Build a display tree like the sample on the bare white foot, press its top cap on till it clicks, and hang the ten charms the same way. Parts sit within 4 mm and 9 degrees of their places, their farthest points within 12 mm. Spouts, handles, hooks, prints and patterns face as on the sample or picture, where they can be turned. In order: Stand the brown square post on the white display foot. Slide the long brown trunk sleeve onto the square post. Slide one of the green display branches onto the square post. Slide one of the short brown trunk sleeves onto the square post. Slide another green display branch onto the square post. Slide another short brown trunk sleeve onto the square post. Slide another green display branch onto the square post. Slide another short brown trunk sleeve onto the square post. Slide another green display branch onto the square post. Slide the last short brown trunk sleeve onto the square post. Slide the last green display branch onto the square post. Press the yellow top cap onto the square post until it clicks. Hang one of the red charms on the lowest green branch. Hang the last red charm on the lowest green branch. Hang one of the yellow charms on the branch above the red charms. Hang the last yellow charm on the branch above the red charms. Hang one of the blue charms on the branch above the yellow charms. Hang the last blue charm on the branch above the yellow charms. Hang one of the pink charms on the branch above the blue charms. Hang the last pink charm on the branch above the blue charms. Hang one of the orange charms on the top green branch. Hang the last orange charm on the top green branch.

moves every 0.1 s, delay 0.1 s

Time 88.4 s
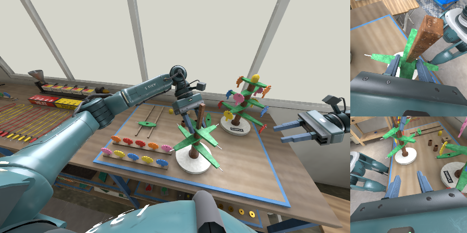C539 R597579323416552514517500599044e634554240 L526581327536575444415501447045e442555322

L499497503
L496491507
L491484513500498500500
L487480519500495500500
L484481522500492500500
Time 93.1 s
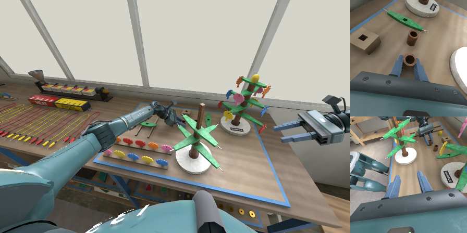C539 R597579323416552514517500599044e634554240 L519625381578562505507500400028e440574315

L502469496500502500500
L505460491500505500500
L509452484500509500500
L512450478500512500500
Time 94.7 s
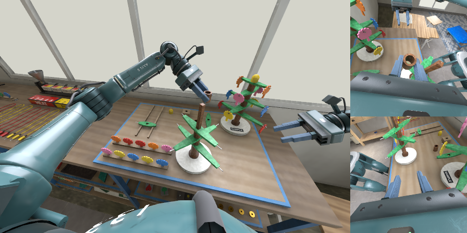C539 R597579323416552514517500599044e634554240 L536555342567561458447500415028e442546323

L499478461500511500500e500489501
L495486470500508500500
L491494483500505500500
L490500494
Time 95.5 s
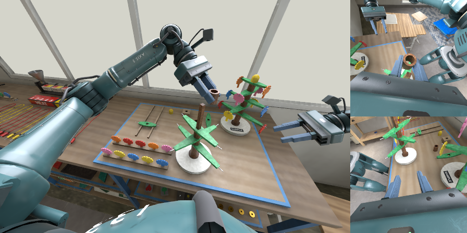C539 R597580323416552514517500599044e634554240 L533545324558562447433500426028e440543324

hold
L493501503
L487502505
L484505505
L487508504
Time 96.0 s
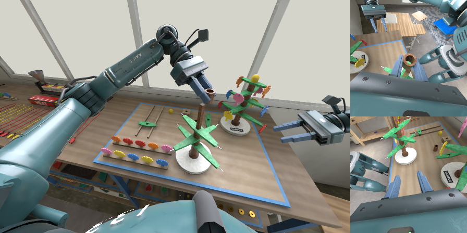C539 R597580323416552514517500599044e634554240 L530545326558562447433500426028e438543323

L492510502
L497511501
L500512500
L501513500
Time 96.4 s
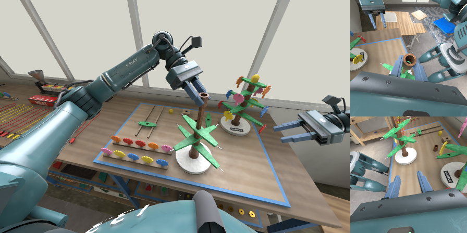C539 R597580323416552514517500599044e634554240 L527550326558562447433500426028e435546323

L500521500
L500530500
L500538500
L500542500
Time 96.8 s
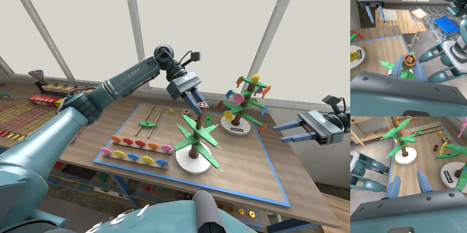C539 R597580323416552514517500599044e634554240 L527559326558562447432500426028e434550322

L500537500
L500529500
L500519500
L500513500
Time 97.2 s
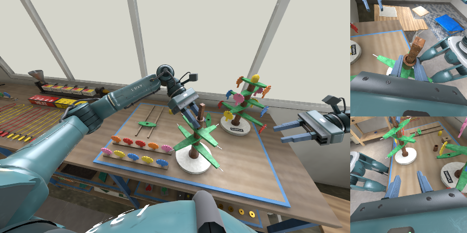C539 R597580323416552514517500599044e634554240 L527573326558561447432500426028e432558320

L500506500
hold
hold
R503495501500502499500 L500502501500500501514
R506489503500504497500
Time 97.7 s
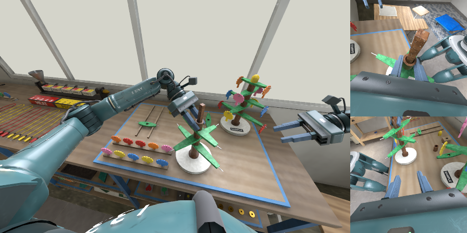C539 R597580323416552514517500599044e634554240 L527575326558561447432500426028e432560319

R510479505499507494500 L496497504
R514472506498509491500 L491490508
R518465507497511489500 L485483513
R520462507496513489500 L482481516
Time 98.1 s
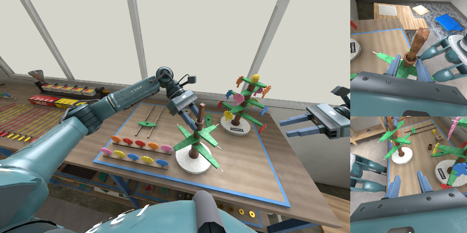C539 R601572325422559521526500597044e635551239 L525574328558562447432500426042e431558320

R521460508496514489500 L484483514
R521460507495513489500 L488488510
R519463507495512490500 L494494505
R516469506495510491500
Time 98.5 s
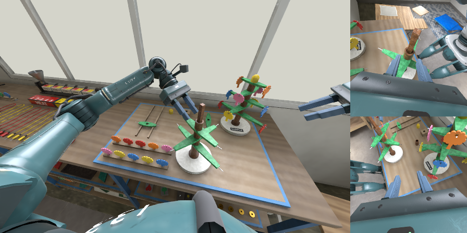C539 R610555328437571530543500590044e635543241 L519567333558562447432500426042e429555320

R512477504497507493500e498485509 Le500500500
R508485502498505496500
R504493501
hold
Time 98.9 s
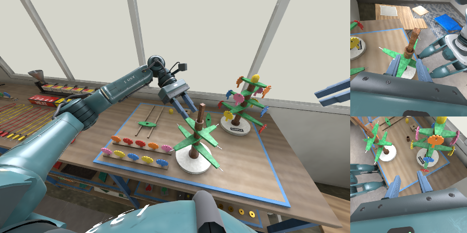C539 R615545329448579533553500585044e634537245 L519567334558562447432500426042e429554320

hold
hold
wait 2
B500500504
B500500516
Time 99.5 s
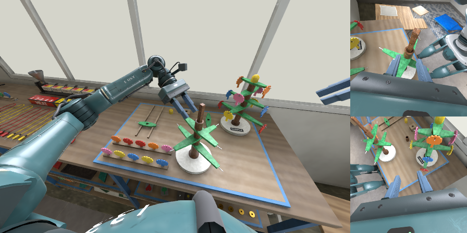C539 R615545330448579533554500584044e634537246 L519567334558562447432500426042e429554320

B500500534
B500500551
L499500501 B499499562
B499499568
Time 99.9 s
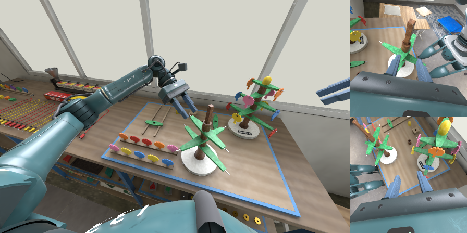C539 R615545330448579533554500584044e634537246 L519567334558562447432500426042e429554320

B499499568
B500499562
B500499551
B500500535
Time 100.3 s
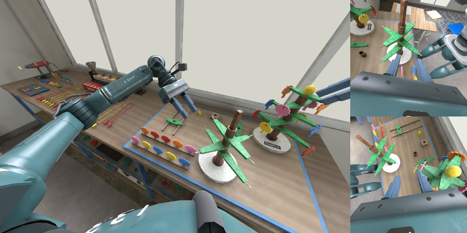C539 R615545330448579533553500585044e634537246 L519567334558562447433500426042e429554320

B500500517
hold
hold
hold
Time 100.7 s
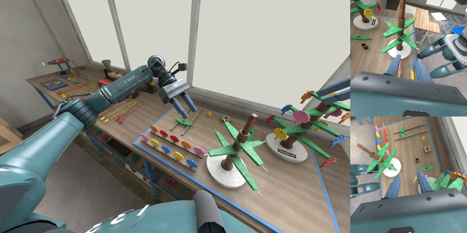C539 R615544330448579533554500584044e634537246 L519567334558562447432500426042e429554320

hold
R497503503500503500500 L493499499499497499500
R495507506499506499500 L485497497499494498500
R491511511499510498500 L472494495498490497500
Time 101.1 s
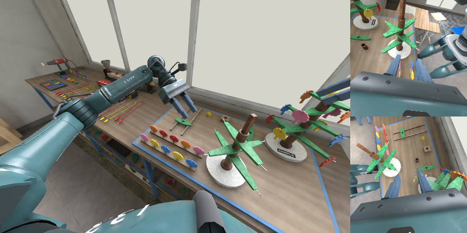C539 R615545330448579534555500584044e634537246 L518567334559561447433500425042e428555320

R488514515499514498500 L463492494497487496500
R486519518498518498500 L455490493497484495500
R486521520498519497500 L452490491497483495500
R485522521498520497500 L454490491497483495500
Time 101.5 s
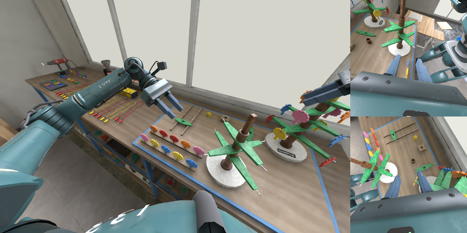C539 R610551336458581540570501572044e634539245 L504564331571556457448500415042e409557311

R486522520498520498500 L459491493498485495500
R487524520497520498500 L470493495498489496500
R489525520497520498500 L480496497499493497500
R491527520497520499500 L491498499
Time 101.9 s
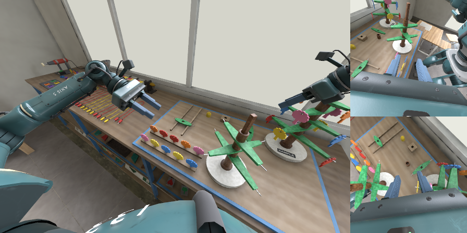C539 R605560344473584547587500549044e633541249 L487560328582550472468500405042e390555295

R492528520498520499500 L497500500
R494529519497520499500
R496531519497520499500
R500533518497520500500
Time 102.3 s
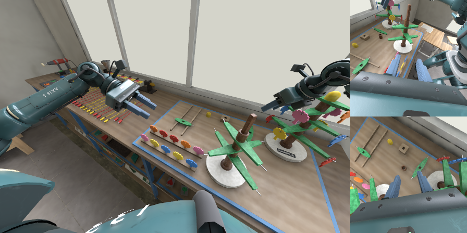C539 R601572353488586549597500523044e630543256 L485559328584548474470500405042e387554292

R502535518498520500500
R505537517497520500500
R507538516497520500497
R511540514497520500500
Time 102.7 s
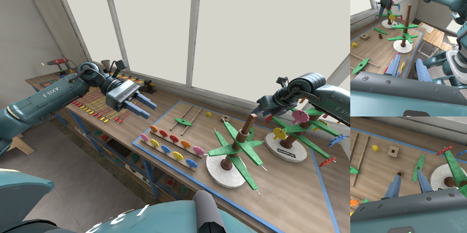C539 R601586360502589547600500495044e625548264 L485560328583549474470500405042e387554292

R515541513498520500500e487511515
R518541511498520500500
R520541510498519500500
R520540508498517501500
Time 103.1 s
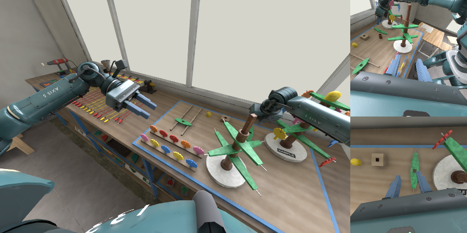C539 R607603366514590540594500466041e620553270 L485560328583549474470500405042e387554292

R519537506499515501500
R513529503499510500500
R506520501500505500500
R501510501
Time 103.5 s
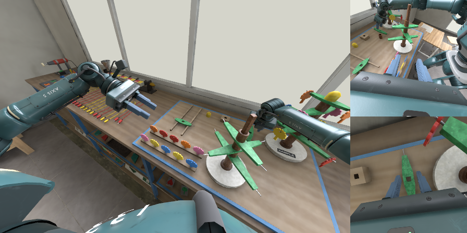C539 R615618368521591534585500447041e614558275 L485560328583549474470500405042e387554292

hold
hold
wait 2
R498503503
R496507506
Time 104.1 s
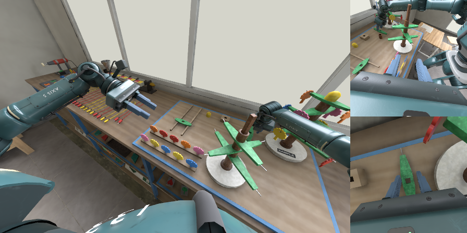C539 R615621368522591534584500446041e613559275 L485560328583549474470500405042e387554292

R496511505500500501500
R498511502
R500507500
hold
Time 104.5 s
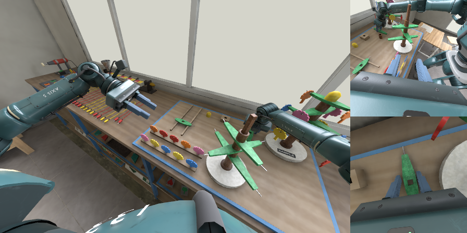C539 R614625370521592534584501446041e611561277 L485560328583549474470500405042e387554292

hold
R500501500500500500460
hold
hold
hold
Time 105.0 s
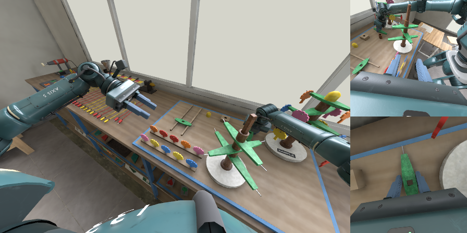C539 R614625370521591534584501446034e610561277 L485560328583549474470500405042e387554292

hold
hold
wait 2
R499493500
R498483500500499500500
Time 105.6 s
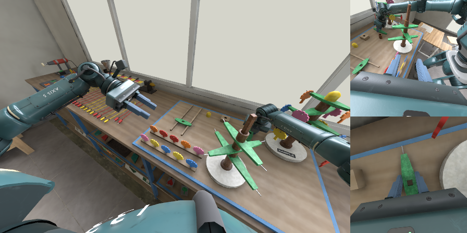C539 R614625370521591534584501446033e610561277 L485560328583549474470500405042e387554292

R496471499501496500500
R492465497501492499500
R486464496501487499500
R481466495501483499500
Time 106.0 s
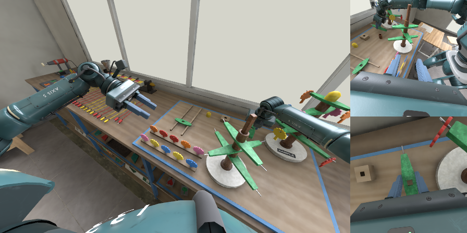C539 R611613369519591537588501453033e614557275 L485560328583549474470500405042e387554292

R479468494501481499500
R479469493501480500500
R479470492501480500500
R480471491501480500500
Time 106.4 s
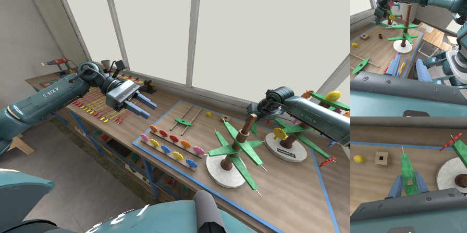C539 R603600367509590543598500479033e619553271 L485560328583548474470500405042e387554292

R479472491502480500500
R480473490501480500500
R480474488501481500500
R480474488501481500500
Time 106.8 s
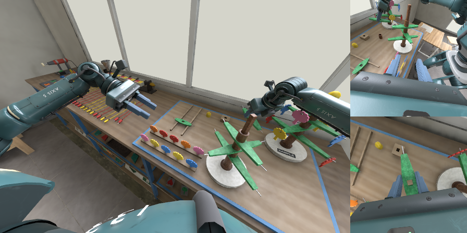C539 R594588363497589545600500507033e622549268 L485560328583548474470500405042e387554292

R481476487500480500500
R482477486500480501500
R482478485500480501500
R483479484500480500500
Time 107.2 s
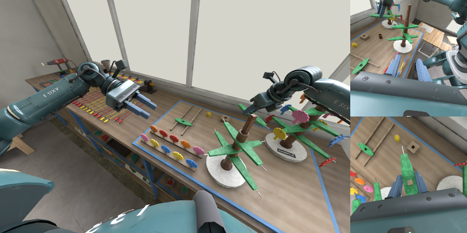C539 R586578357484589544594500535033e624546265 L485560328583548474470500405042e387554292

R483479484500480500500
R483479484500480500500
R484479484499480500500
R485480483499480500500
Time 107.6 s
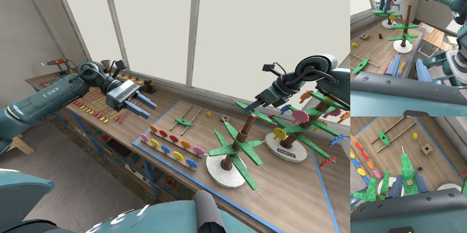C539 R579570350472589537580499560033e625543264 L485560328583549474470500405042e387554292

R485479483499480500500e500490501
R485480483500480500500 Le499496500
R486480483500481500500
R486481484499481500500
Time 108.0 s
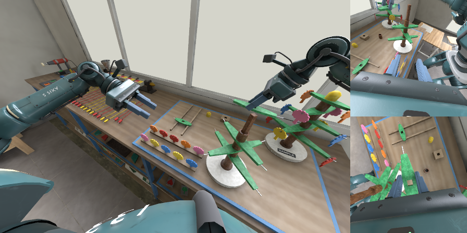C539 R573561343463589528559499580033e625540265 L485559328583549474470500405042e387553292

R487482485499480500500
R488483486499480500500
R490484487499480499500
R491486488500480499500
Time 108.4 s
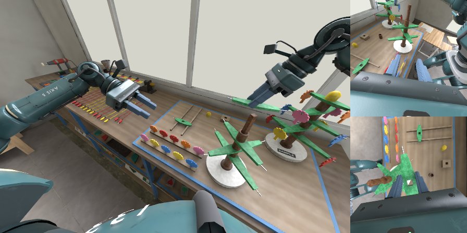C539 R568553337457589516535500594033e624537267 L485559328583549474470500405042e387553292

R492487489500480499500
R493488490499481498500
R494489491499481498500
R494491491500480498500e493490507
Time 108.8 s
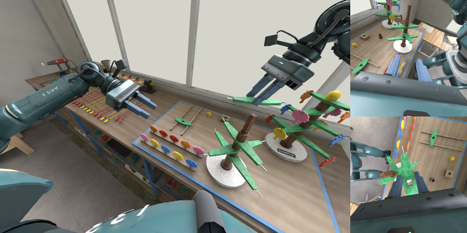C539 R564548332457590503507500600033e620535271 L485559328583549474470500405042e387553292

R495493490500482499500e496486503
R494494490500484499500e497485501
R494497489500489499500e499488499
R494499490500493499500e500494499
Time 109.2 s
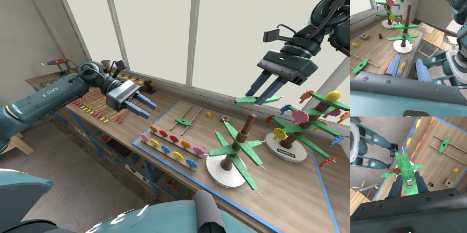C539 R562545328459591493482500598033e618530273 L485560328583549474470500405042e387553292

R496500493e502497497
R498500497500499500500e500498500
hold
hold
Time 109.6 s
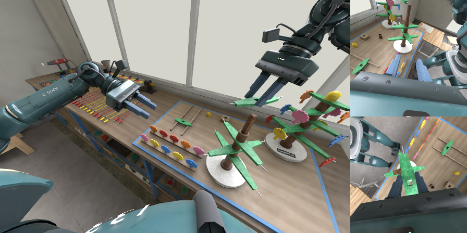C539 R561545326460591491478500598033e618528273 L485560328583549474470500405042e387553292

hold
R497500494
R494500488
R491500482
R489500479
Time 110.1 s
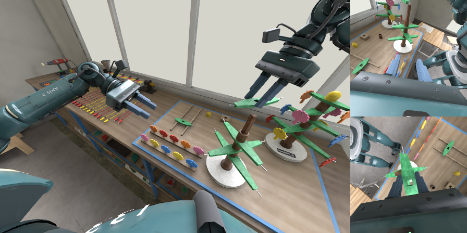C539 R559545323460591491478500598033e619528272 L485560328583549474470500405042e387553292

R488501479
R490502481
R493505487
R497509494
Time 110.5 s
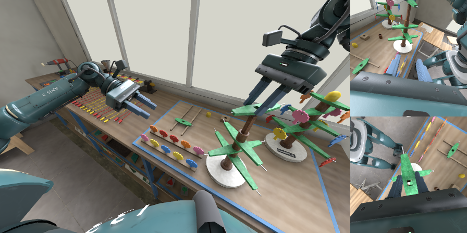C539 R555546315461591491478500598033e622529269 L485560328583549474470500405042e387553292

R499510499
R500508500
hold
hold
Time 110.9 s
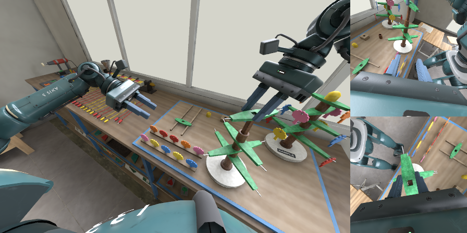C539 R554549314460591491478500598033e622530268 L485560328583549474470500405042e387553292

hold
R500507500
R500514500
R500524500
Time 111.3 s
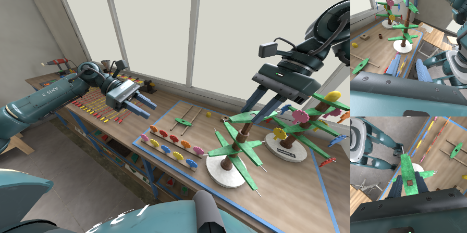C539 R554551314460591491478500598033e623531268 L485560328583549474470500405042e387553292

R500529499
R500529499
R500523499
R500517500
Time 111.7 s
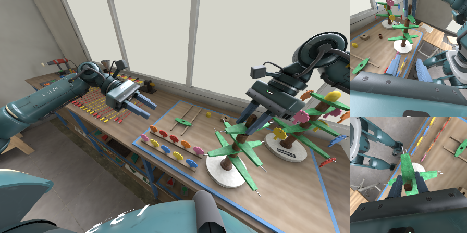C539 R554563313460591491478500598033e624536266 L485560328583549474470500405042e387553292

R500511500
R500505500
hold
hold
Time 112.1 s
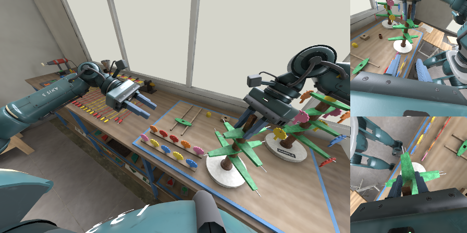C539 R554566314460591491478500598033e625539265 L485560328583549474470500405042e387553292

R500500500500500500510
R500500500500500500509
hold
hold
